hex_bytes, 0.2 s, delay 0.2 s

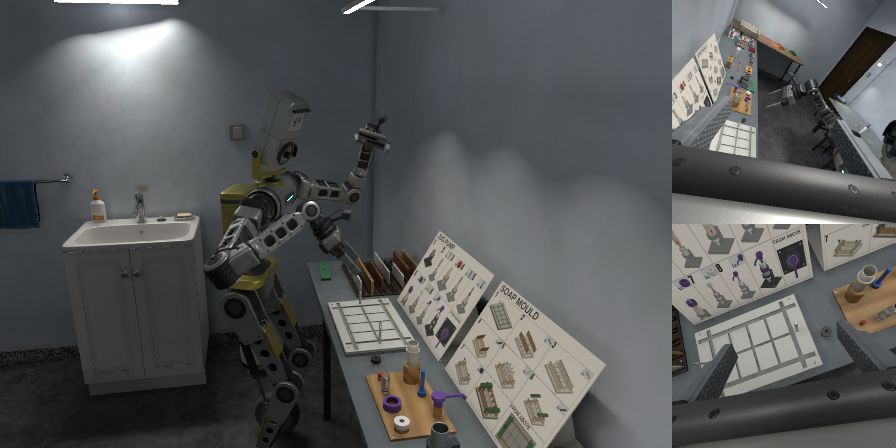R 55 543 1388, 64 77 1, 1 0 -100, 110. L 131 270 1876, -7 13 -99, -96 -29 3, 110. Base. Camera 1620, 0 29 96, 100 0 0

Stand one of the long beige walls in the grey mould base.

71D82D72F82C8047CE0006796B37F5842751851841800800800
